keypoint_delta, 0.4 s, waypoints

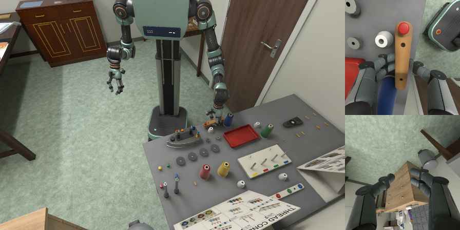R -375 754 851, -15 91 -37, 88 -5 -48, 32, tips 0 -25 145, 12 24 147, -12 24 147. L 268 904 718, 0 100 0, -40 0 92, 21, tips 0 19 144, 12 -20 146, -12 -20 146. Base. Camera 942, 0 76 65, 100 0 0

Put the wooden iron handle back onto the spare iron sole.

R500500500496500503504500498t500500500i500500500m500500500 L494415494506500487494500514t500472485i500524490m500524490 B500500500
